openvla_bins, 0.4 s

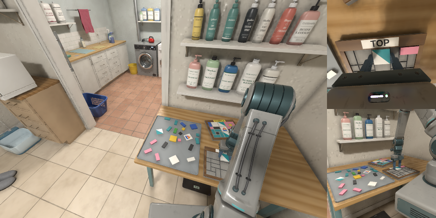R 386 299 775, 0 78 63, 96 17 -22, 49. Base. Camera 749, 0 -78 -62

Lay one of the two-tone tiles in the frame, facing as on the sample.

128 129 129 128 128 128 107 128 128 128
